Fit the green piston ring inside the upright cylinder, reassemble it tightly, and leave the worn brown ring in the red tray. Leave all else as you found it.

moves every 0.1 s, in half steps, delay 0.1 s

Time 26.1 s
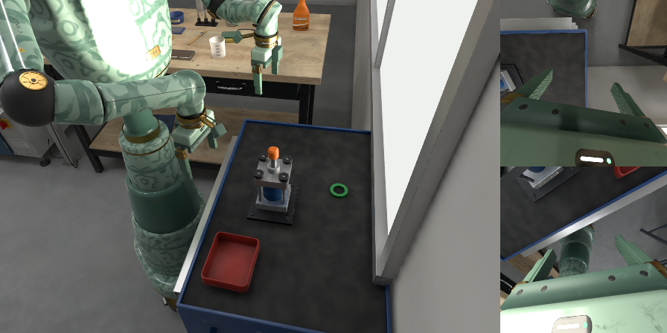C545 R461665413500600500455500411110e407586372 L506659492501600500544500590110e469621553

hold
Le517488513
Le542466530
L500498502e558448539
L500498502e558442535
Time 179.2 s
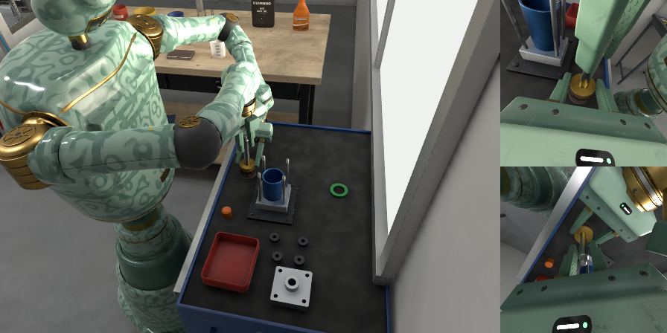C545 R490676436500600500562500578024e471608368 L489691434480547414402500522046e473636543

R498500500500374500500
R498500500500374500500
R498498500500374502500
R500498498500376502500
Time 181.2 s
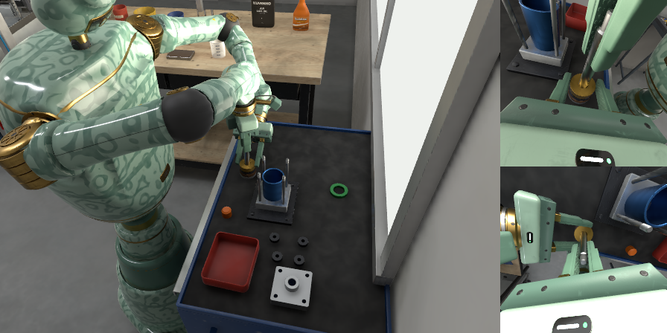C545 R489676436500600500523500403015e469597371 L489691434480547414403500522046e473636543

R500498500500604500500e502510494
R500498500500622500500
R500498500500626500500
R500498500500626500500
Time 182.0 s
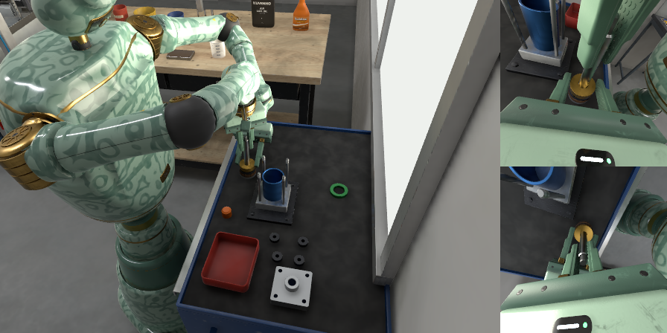C545 R490676437500600500400500490015e469600370 L488691434480547414403499522046e473636543

R498498500500626500500
R498498500500626500500e504516494
R498498500500624500500
R498498500500624500500
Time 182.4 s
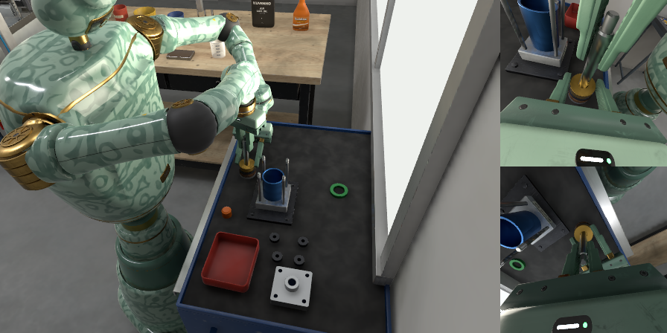C545 R489676436501600500431501572015e470603369 L488691434480547414403500523046e473636543

R498498500500624500500
R498498502500626500500
R498498502502626500500
R500498502502624500500
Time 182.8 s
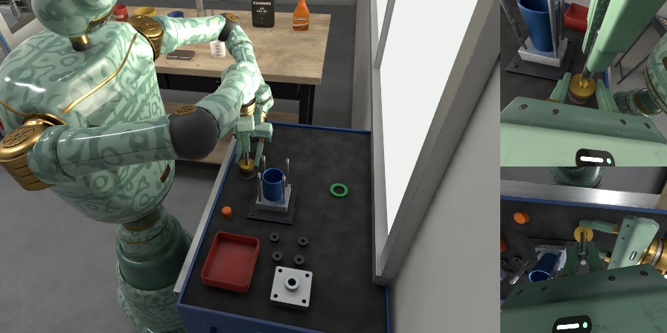C545 R489676436500600499514500599015e470605368 L488691434480547414403500523046e473636543

R498498502502624500500 L500500498
R498498502500624500500
R498498502500626500500
R500498502502626500500e502528494
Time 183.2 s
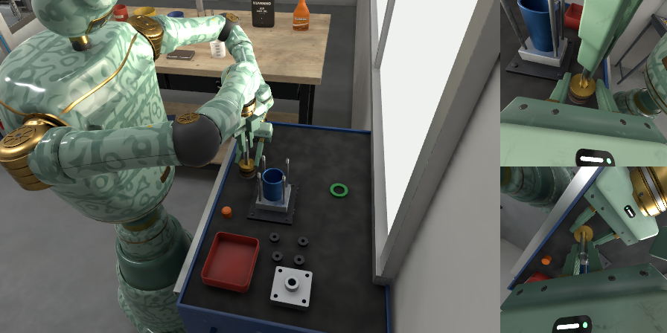C545 R489676436500600499586500551015e471609368 L488691434480547414403500523046e473636543

R500498502502616500500
R500498502502574500500
R498498502502530500500
L500500498
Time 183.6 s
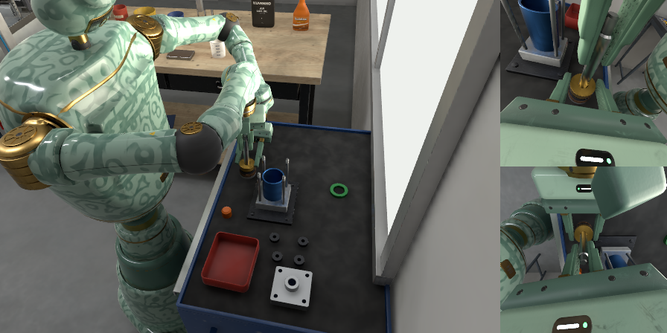C545 R489676436500600499600500498015e471612367 L488691434480547414403500522046e473636543

R500498502
R500498502502496500510
R500498502502484500509
R500498502500464500500
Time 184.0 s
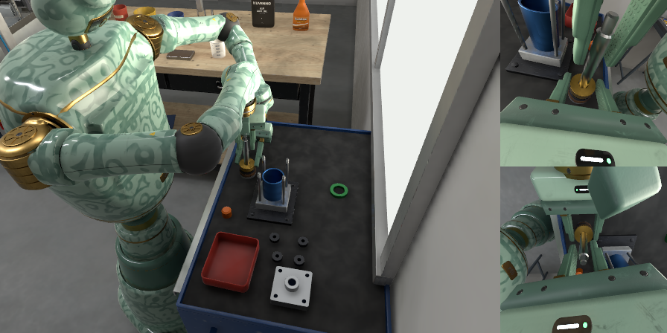C545 R489675436500600500600500502024e471612367 L488691434480547414403500522046e473636543

R500500500500428500500
R500500500500394500500
R498500498502378500500
R498500500502376500500
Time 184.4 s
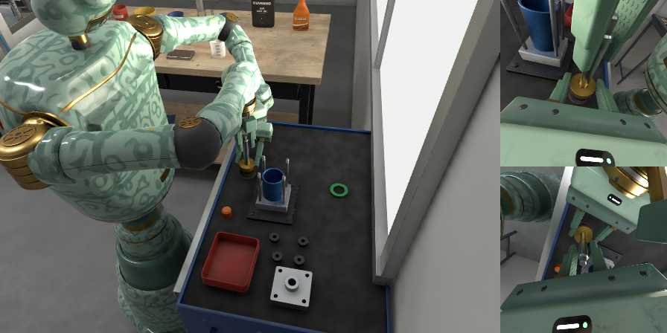C545 R489675437500600500578500563024e471609368 L488691434480547414403500522046e473636543

R500500500500376500500
R500498500500374500500
R500498498500374500500
R498500500500376500500
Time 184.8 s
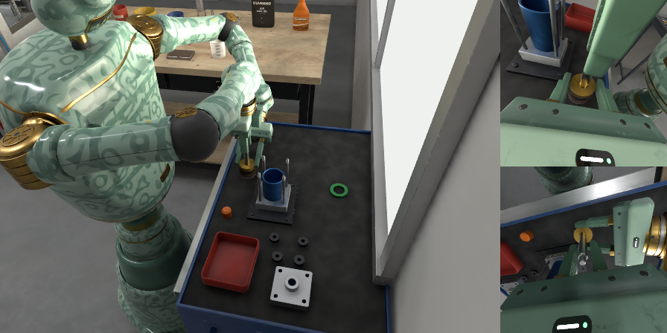C545 R489675436500600500499500600024e470605369 L488691434480547414403500522046e473636543

R498500500500376500500
R500500500502376500500
R500498500502376500500
R500498498500374500500
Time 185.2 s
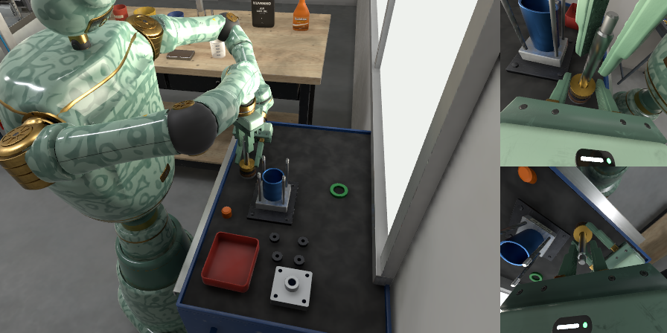C545 R489676436500600500421500562024e470602369 L488691434480547414403500522046e473636543

R500500500500374500500
R500500500500376500500
R500500500500376500500
R498498500500374500500
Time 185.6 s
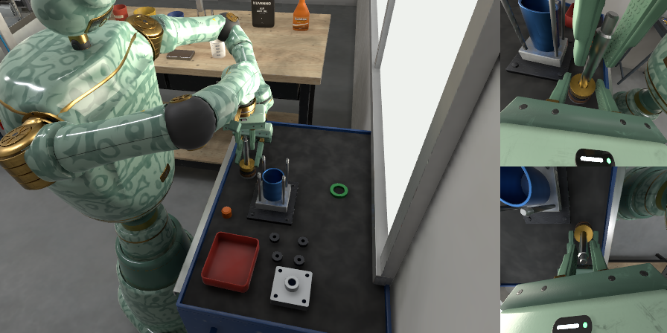C545 R489676437501600500403501477024e469599370 L488691434480547414403500522046e473636543

R498498500500374502500
R500500498500376502500
R500500500500376500500
R500500500500374500500
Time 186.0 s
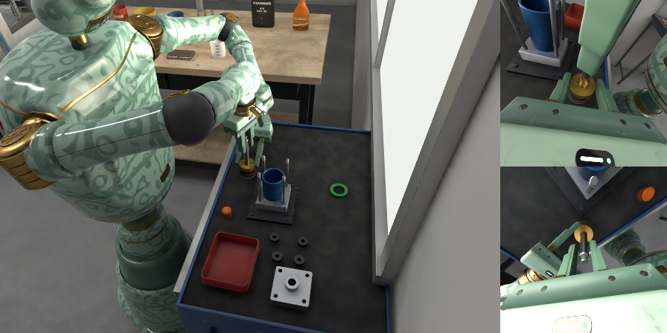C545 R489676436500600500457500410024e469598371 L488691434480547414403500522046e473636543

R498498500500374500500
R500498500500386502483
R500500500500442500500
R500500500500506500500
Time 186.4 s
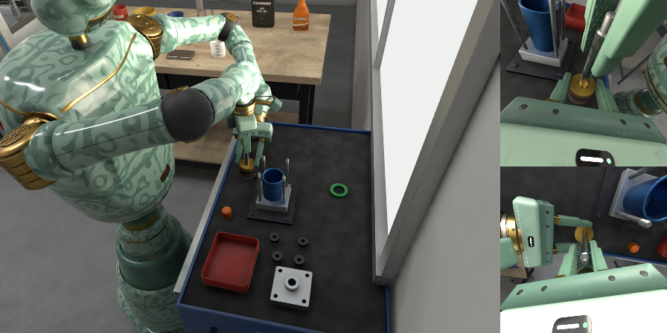C545 R490675436500600500528500404015e468596372 L488691434480547414403500522046e473636543

R498500500500566500500
R500500500500604500500e502510494
R500500500500622498500
R500500500500626500500
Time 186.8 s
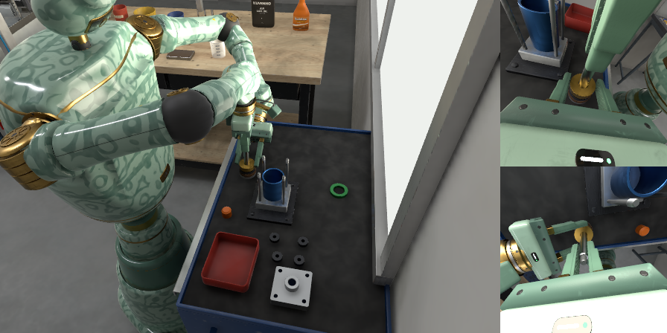C545 R489675436500600500466500406015e469598371 L488691434480547414403500522046e473636543

R500500500500626500500
R500500502500624500500
R498500500500624500500 L500500498
R498500500500626500500
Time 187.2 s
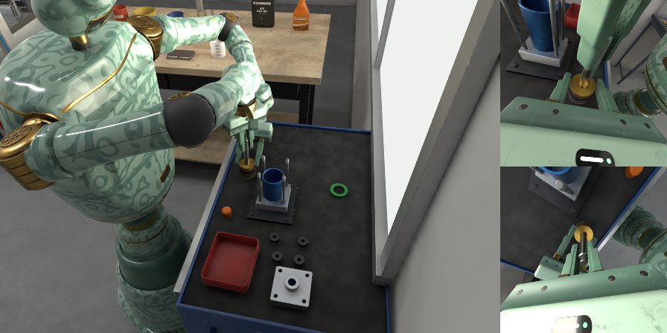C545 R489675436500600500405500468015e469599370 L488690434480547414403500522046e473636543

R500500500500626500500e504518492
R500500500500626500500
R500500502500626500500
R498500502500624500500
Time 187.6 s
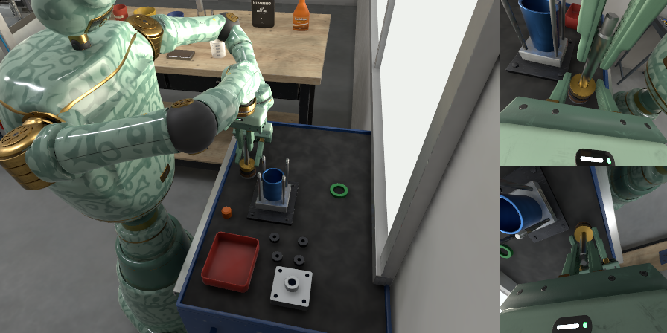C545 R489675436500600500417501555015e470602369 L488690434480547414403500522046e473636543

R498500502500624500500
R500500500500624500500
R500500500502626500500
R500500500502626500500
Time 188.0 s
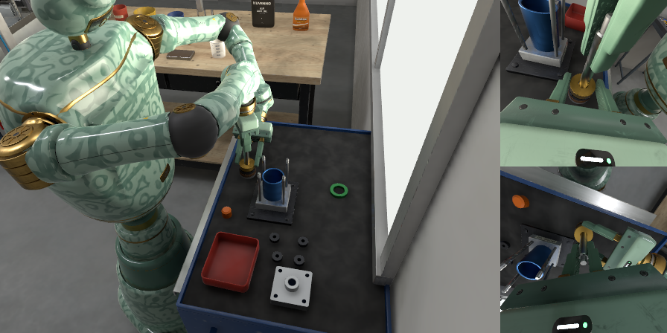C545 R489675436501600500491500600015e470604368 L488690434480547414403500522046e473636543

R500500502500626500500
R500500502500626502500
R500500502500626500500
R500500500500626500500
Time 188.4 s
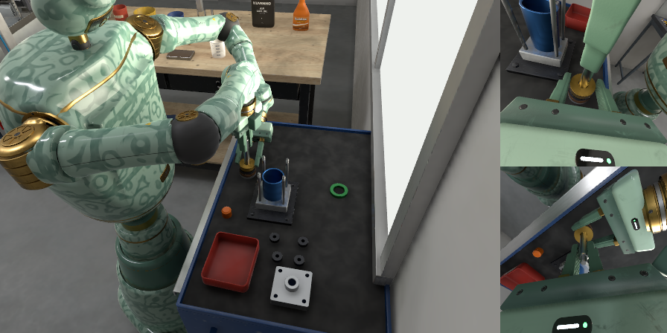C545 R489675436500600499572500569015e471608368 L489690434480547414403500522046e473636543

R498500500502624500500 L498500496
R500500500502616500500
R500498500500576500500 L498496498
R500500502 L500494498
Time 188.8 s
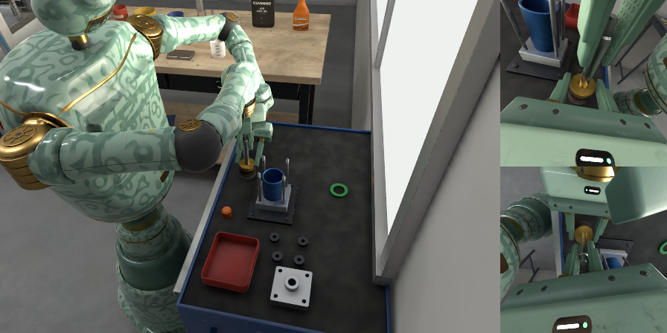C545 R489676436500600500600500500015e471611367 L488690434480547414403500522046e473636543

hold
R498500502502500500500
hold
hold
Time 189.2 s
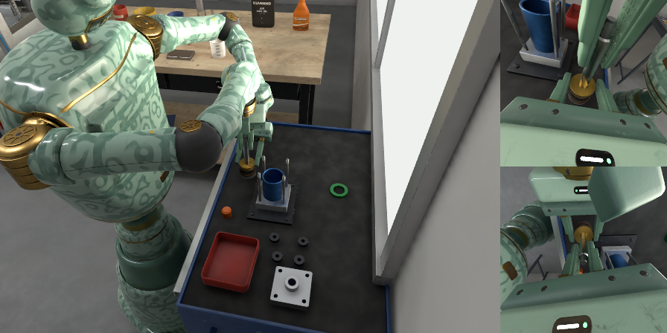C545 R489676436500600499600500497015e471611367 L488690434480548414403500522046e473635543

R500500500500500500500
hold
hold
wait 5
R500500500500500500517
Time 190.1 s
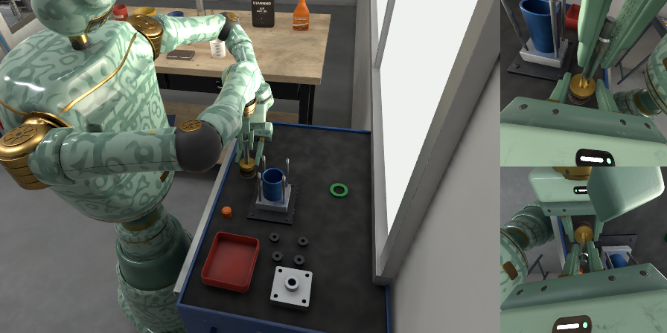C545 R490676436500600499600500497015e471611367 L489690434480547414403500522046e473635543

hold
hold
R498498500
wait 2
R498496498 L498494500
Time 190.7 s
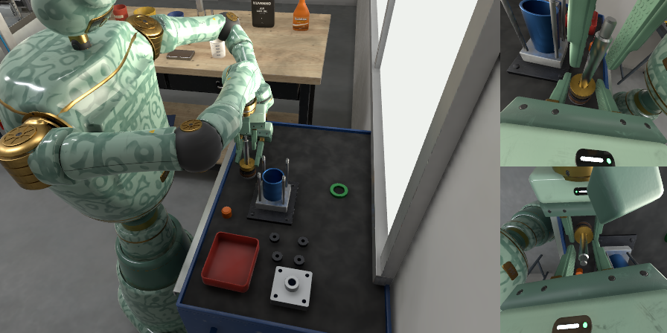C545 R490675436500600499600500497032e471611368 L489690434480547414403500522046e473636543

R498480500 L498480500
R498462502502498500500 L498460500
R498448502 L500438500
R500442496 L500424500
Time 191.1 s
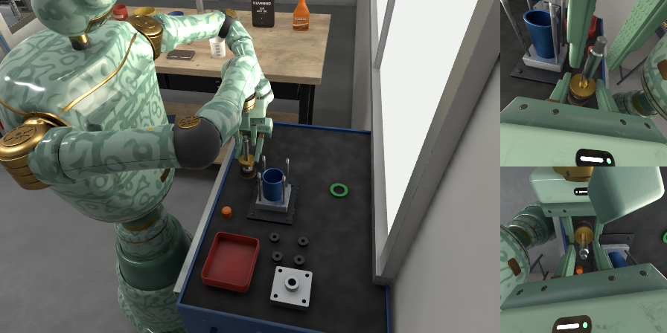C545 R489669436500600500600500498032e470607367 L489682434481547414402500522046e473632544

R501452480500504500500 L498418500
R504464458500508500500 L498418500
R508472424500512500500 L500418498498500500500
R513472397500514500500 L500418498498498500500
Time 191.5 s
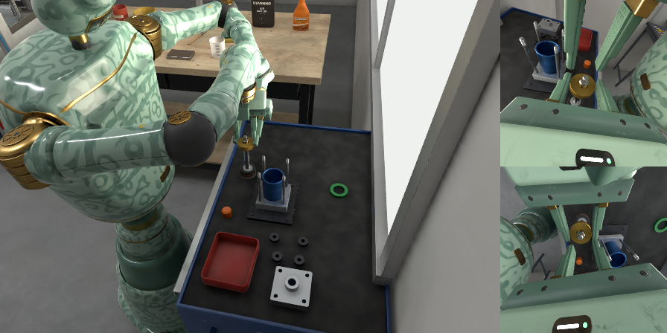C545 R491660428500600500600500493032e469602359 L489666434481547414402500522046e472624547

R516474381500516500500 L504422504500496500500
R515474375498516500500 L509436513500494500500
R515478375498516500500 L521476527498492500500
R517478373498518500500 L528522542498490500500
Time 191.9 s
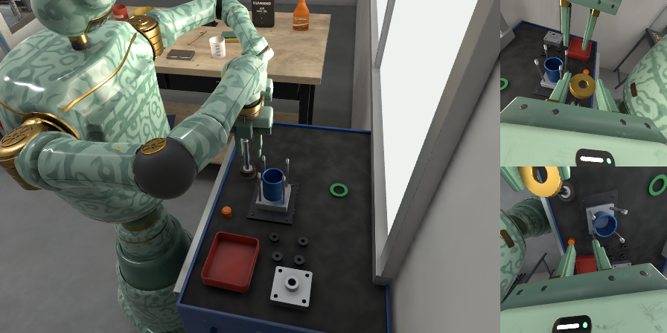C545 R494655403501600501598499482032e461599338 L491654437485547413402500518046e469619550

R517480373498518502500 L535568550500488502500
R517480373500516502500 L539594552500484500500
R517482373500516500500 L537608552500484500500e481528511
R517482373498518500500 L535612552502484500500
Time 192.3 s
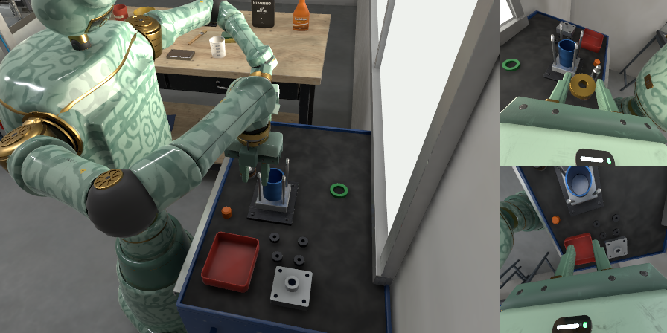C545 R497651376500600501595500470032e450597321 L499672447493546412400500508046e463625553

R517480373498518500500 L534610548502484500500
R519480371498516500500 L530602544502484500500e486550499
R519480371498516500500 L520580531500488498500e486548497
R517480373498518500500 L509558518500492498500e490538495
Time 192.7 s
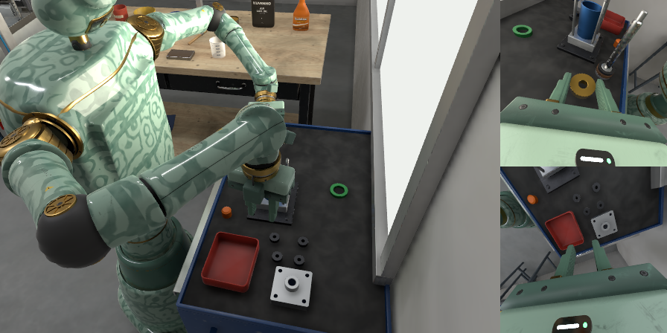C545 R501647350500600501591500459032e439596311 L505692456502547412400500498046e461634553

R516482381498516500500 L504538508e496528494
R514486391498514500500 L502526502e498520496
R512488419498510500500 L500512500
R507490446498508500500
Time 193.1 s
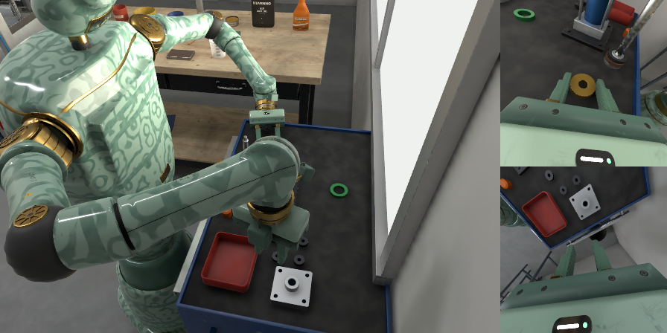C545 R503644328500600501586500450032e434595308 L506698457504547412400500496046e460638552

R505494474
R502498492
hold
hold
hold
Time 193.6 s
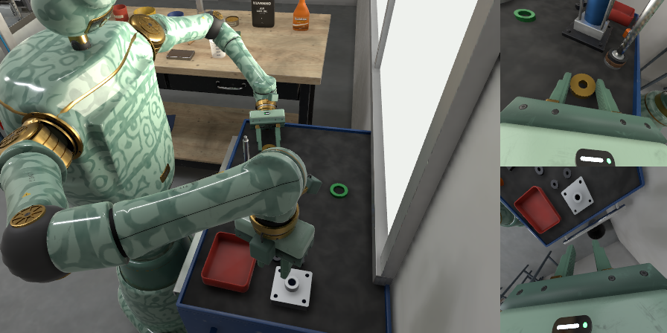C545 R504644325500600500585500448032e434595308 L506698457504546412400500496046e460638552

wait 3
L500498500500500500500
hold
hold
R500498500
L498500500500500500524
hold
hold
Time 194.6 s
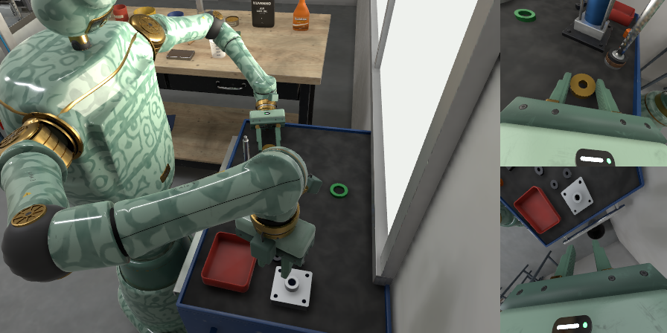C545 R504643325500600500585500448032e434595308 L506698457504547412400500496069e460638552

hold
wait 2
L498488500502502500500
L494474498504506500500e498492504
L477464483508518500500
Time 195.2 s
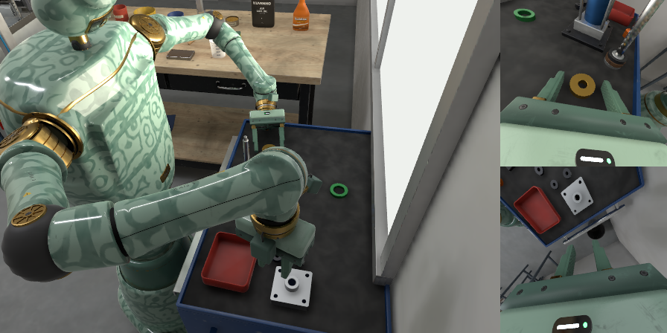C545 R504643325500600500585500448032e434595308 L506697457503547412400500497070e460637553

L460460466514530499500
L448462455518538499500
L446468453520538497500
L456478464516530497500
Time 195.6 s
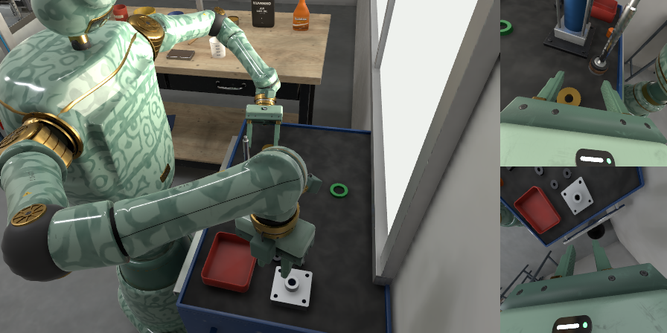C545 R504644325500600500585500448032e434595308 L497689450485556419402500518070e467634549

L471484476510520499500
L485492489504510500500
hold
hold
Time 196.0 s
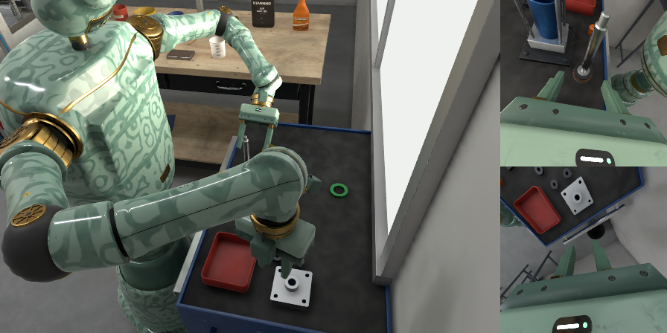C545 R504644325500600500585500448032e434595308 L492686445476562425405500530070e470633547

hold
L495510484
L490520467
L486526457
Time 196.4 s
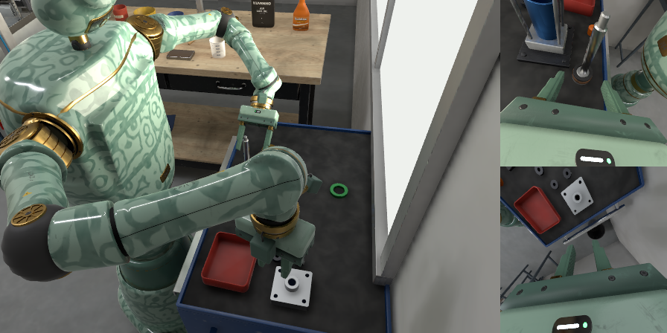C545 R504643325500600500585500448032e434595308 L491689442476561425405499530070e472635545

L486526455
L488522461
L489516473
L493508488
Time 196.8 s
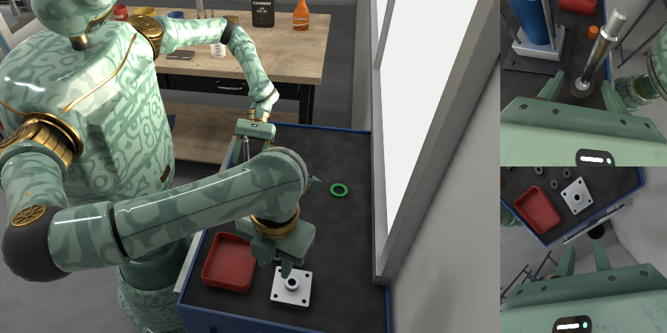C545 R504644325500600500585500448032e434595308 L489693434476561425405499530070e475638540

hold
hold
L500498500500500498465
hold
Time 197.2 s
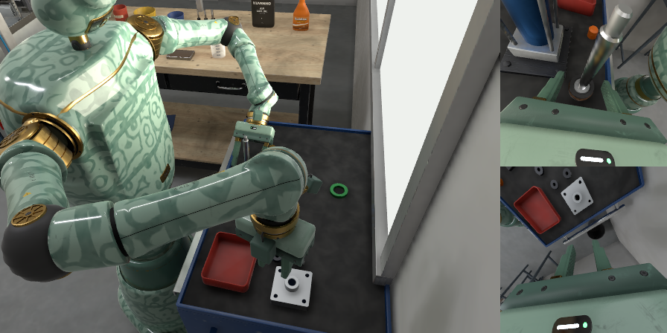C545 R504643325500600500585500448032e434595308 L488694434476562425405500530061e476638539

L500500500
hold
hold
hold
L500484502
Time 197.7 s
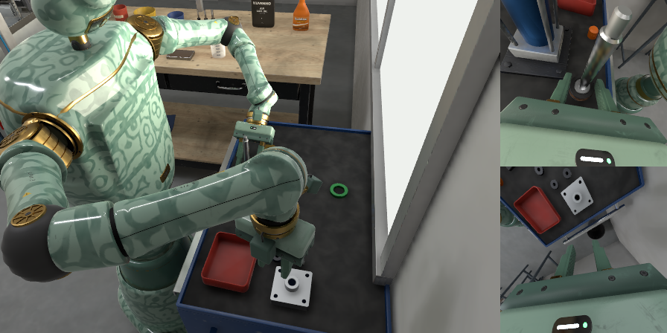C545 R504643325500600500585500448032e434595308 L488694434476562425405500530044e476638539

L500464502
L500434500
L498410498
L500388498
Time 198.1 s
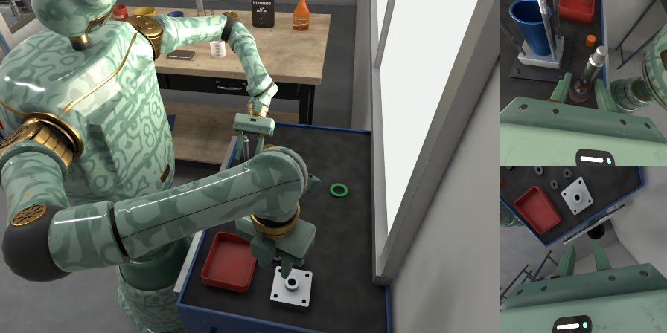C545 R504643325500600500585500448032e434595308 L488681434477562425405500530044e476632541

L500376500
L500372500500498502500
L504382500500496502500
L512408503498496500500
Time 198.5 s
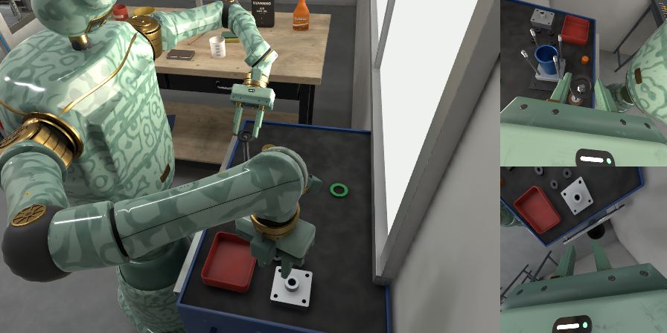C545 R504643325500600500585500448032e434595308 L489656434478562425404500528044e476621543

L520442507498496500500
L531494512500496500500e498492504
L539540516500494500500
L545580516500492500500
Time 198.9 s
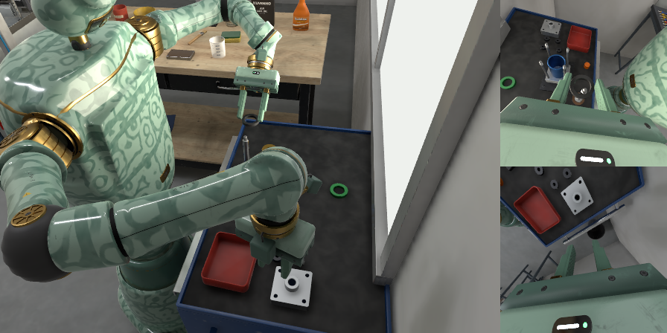C545 R504644325500600500585500448032e434595308 L495653436480562424403500525044e475620544

L545606518500490500500
L543618518500490500500
L539620518500490498500
L533620514500490498500
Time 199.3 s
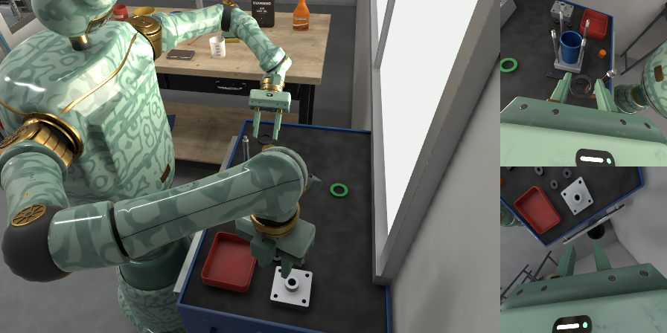C545 R504643325500600500585500448032e434595308 L504676440485561422402500519044e475630543

L525612511500490498500
L516588507502492500500
L506562502
L500540502
